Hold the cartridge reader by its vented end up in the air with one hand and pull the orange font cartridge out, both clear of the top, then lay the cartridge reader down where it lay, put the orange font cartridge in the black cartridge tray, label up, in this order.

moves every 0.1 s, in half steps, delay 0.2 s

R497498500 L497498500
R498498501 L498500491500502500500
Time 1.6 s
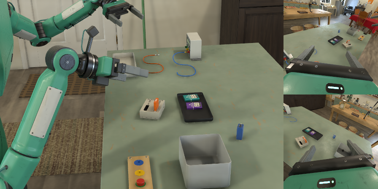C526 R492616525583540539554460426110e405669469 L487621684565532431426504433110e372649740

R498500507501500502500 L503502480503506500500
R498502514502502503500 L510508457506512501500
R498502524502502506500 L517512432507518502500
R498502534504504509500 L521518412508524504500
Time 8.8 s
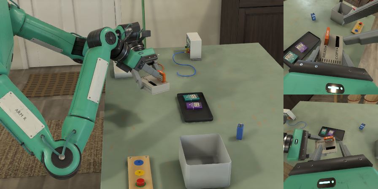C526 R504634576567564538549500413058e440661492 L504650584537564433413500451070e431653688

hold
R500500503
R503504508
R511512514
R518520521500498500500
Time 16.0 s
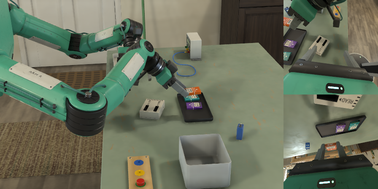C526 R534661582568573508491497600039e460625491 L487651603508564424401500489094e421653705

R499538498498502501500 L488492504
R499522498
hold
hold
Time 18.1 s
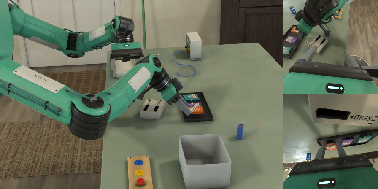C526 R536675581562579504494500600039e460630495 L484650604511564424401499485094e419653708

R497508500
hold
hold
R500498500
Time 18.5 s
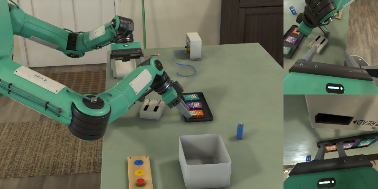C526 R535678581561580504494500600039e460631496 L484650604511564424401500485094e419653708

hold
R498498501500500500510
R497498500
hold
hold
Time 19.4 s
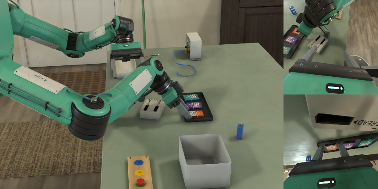C526 R535677581560580504494500600049e460631495 L484650604511564424401499485094e419653708

R484442499
R477424500
R474414499
R476416498
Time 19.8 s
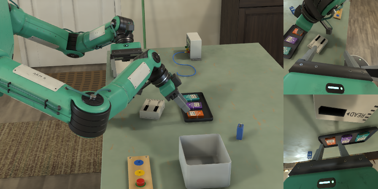C526 R532667581561579504494500600049e461626494 L484650604511564424401500485094e419653708

R480428500
R484450499
R490468500
R494484499
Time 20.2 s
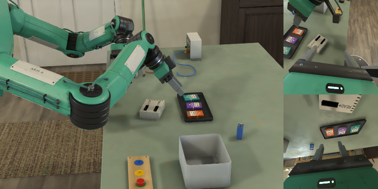C526 R528652581561580504494500600049e462620492 L484650604511564424401500485094e419653708

hold
hold
R498498501
hold
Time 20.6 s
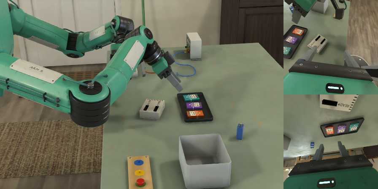C526 R528651581560580504494500600049e462619492 L484650604511564424401499485094e419653708

hold
hold
R498498501
hold
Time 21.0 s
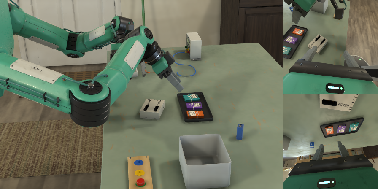C526 R528651581560580504494500600049e462619492 L484650604511564424401500485094e419653708

hold
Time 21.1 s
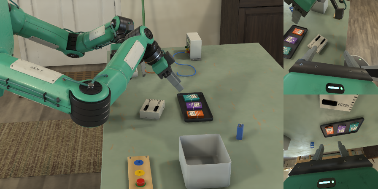C526 R528651581560580504494500600049e462619492 L484650604511564424401500485094e419653708

hold
hold
hold
hold
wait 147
done
